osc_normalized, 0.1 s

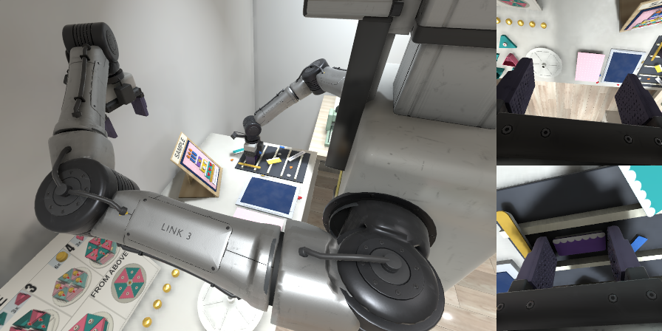R 468 -429 19, 0 0 -100, 6 -100 0, 60. L 601 35 461, 0 0 -100, -2 -100 0, 94. Base. Camera 111 383 763, 32 -67 -67, -92 -40 -4

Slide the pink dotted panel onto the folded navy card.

[-0.011, 0.021, 0.060, 0.000, -0.001, 0.028, -0.27, -0.073, 0.001, -0.080, 0.000, -0.001, -0.094, -0.15, 0.000, 0.000, 0.000]
